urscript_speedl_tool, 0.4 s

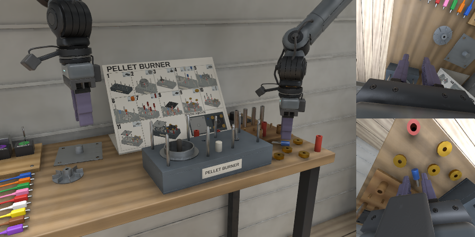R 334 328 819, 0 100 0, -30 0 -95, 28. L -217 183 587, 0 100 0, -50 0 86, 32. Base. Camera 373, -1 31 95, 100 3 0

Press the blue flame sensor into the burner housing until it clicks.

speedl(in_tool([-0.059, 0.000, -0.038, 0.00, 0.00, 0.00]), a=5) # right
rq_move(204) # right
speedl(in_tool([0.000, 0.000, 0.000, 0.00, 0.00, 0.00]), a=5) # left
rq_move(169) # left
set_base([0.000, 0.000, 0.000])
